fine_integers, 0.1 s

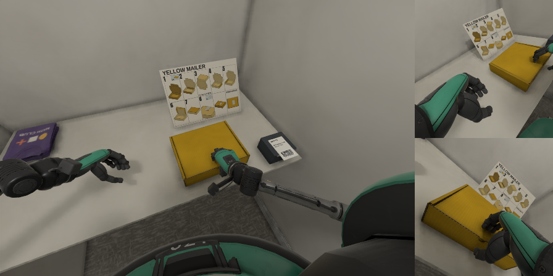R 386 -124 72, 26 5 -96, 94 19 27, 52, tips 15 15 124, 21 81 125, 4 83 125, -12 83 122, -28 82 109. L 367 205 177, -10 -37 -92, -97 23 1, 30, tips 15 -24 125, 21 -70 126, 4 -69 125, -12 -70 122, -27 -73 109. Base. Head -11 49. Camera 86 -15 626, 63 -13 -77, -20 -98 0
38607,-12429,7216,18654,22845,3081,5212,1545,1529,12429,2078,8148,12478,380,8334,12475,-1195,8292,12166,-2826,8165,10911,36650,20484,17660,17426,-22068,3355,3038,1517,-2427,12464,2113,-6981,12551,413,-6949,12517,-1212,-7016,12174,-2707,-7255,10933,0,0,0,-1996,8491

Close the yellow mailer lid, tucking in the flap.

38662,-12435,7388,18655,22844,3082,5232,1553,1517,12428,2082,8131,12478,396,8341,12541,-1199,8273,12164,-2819,8184,10908,36671,20490,17647,17434,-22042,3368,3023,1505,-2440,12462,2115,-7001,12555,416,-6942,12520,-1217,-7086,12180,-2717,-7285,10933,17,-1,0,-1996,8488
